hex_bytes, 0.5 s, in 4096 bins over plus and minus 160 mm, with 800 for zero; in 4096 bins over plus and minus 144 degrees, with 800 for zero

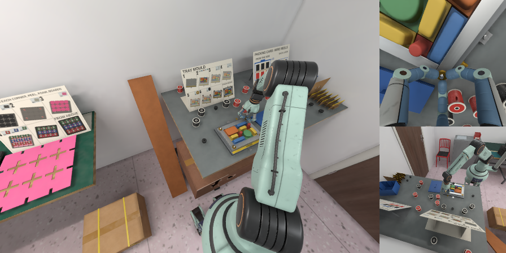R 389 655 586, 1 100 -1, -42 1 91, 16, tips 0 -17 133, 13 7 132, -13 7 133. Base. Head -25 52. Camera 1521, 0 79 62, 100 0 0

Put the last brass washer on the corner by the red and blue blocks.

7FF802853800800800FEB800800800800800800800800800800800800800800
